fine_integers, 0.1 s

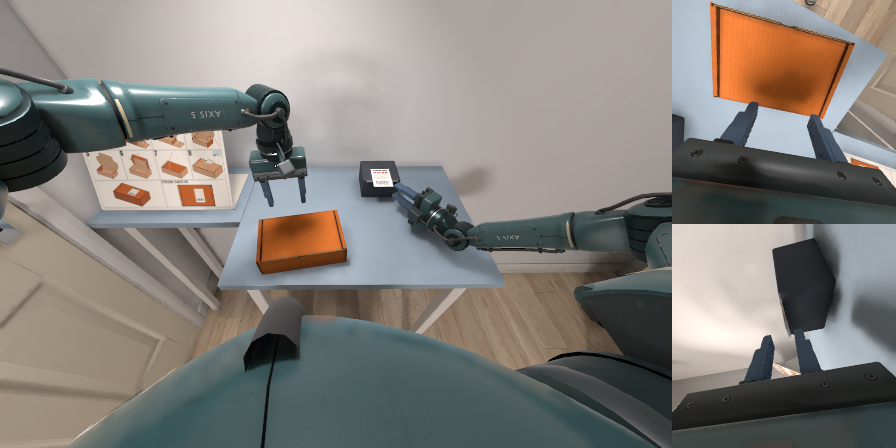R 573 -299 78, 91 41 0, 0 -2 -100, 28. L 525 21 150, -3 0 -100, 3 100 0, 66. Base. Head -11 49. Camera 107 -15 516, 65 -13 -75, -20 -98 0
57305,-29892,7836,-13923,8861,-9034,2800,52492,2085,14957,-414,-31086,-12,6599,0,0,0,-1994,8489

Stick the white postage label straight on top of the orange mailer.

59110,-29031,7738,-13925,8886,-9040,2800,52441,2079,15023,-408,-31093,-9,6599,-2,-1,0,-2016,8472
